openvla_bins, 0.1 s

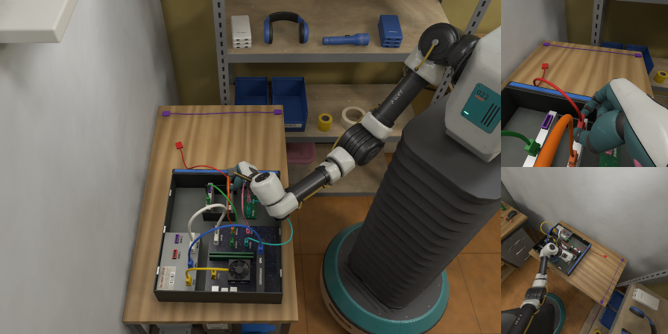R -63 51 1328, -56 44 70, 10 -81 58, 8, tips 15 31 124, 15 64 125, 7 45 63, -10 43 56, -22 42 50. Base. Camera 1215, 0 -59 -81

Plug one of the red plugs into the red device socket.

128 128 129 129 127 128 0 128 128 128 128 128 128 128 128 128 128 128 128 128 128 128 128 128 128
